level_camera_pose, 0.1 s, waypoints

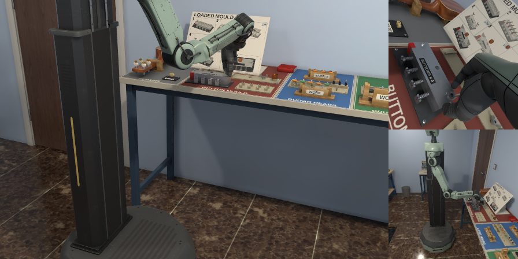R 161 493 1826, 0 100 0, -22 0 98, 22, tips 19 27 149, 20 86 150, 8 52 88, -13 49 79. Base. Camera 555, 1 40 92, 100 -2 0
R540623707500600500478500598022t500500500i500500500m500500500r500500500 B500500500

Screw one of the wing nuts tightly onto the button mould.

R540623707500600500478500598023t500501500i499500500m500501500
